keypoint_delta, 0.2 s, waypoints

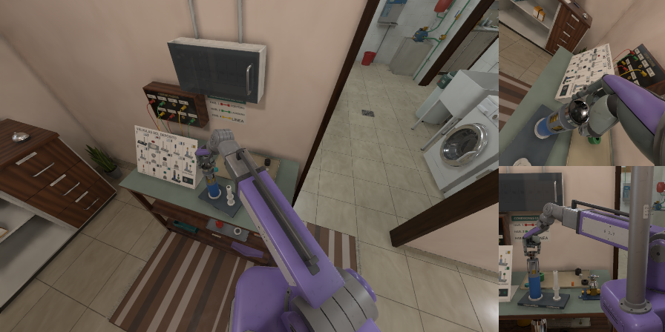R -200 597 521, 0 100 0, -86 0 51, 18, tips -6 21 122, 35 69 123, 6 38 90, -9 33 82, -18 33 73. Base. Head 4 49. Camera 863, 0 76 66, 100 0 0

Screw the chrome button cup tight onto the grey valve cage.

R500500500487500508513500492t504503501i498496500m500500500r500500500l500500500 B500500500
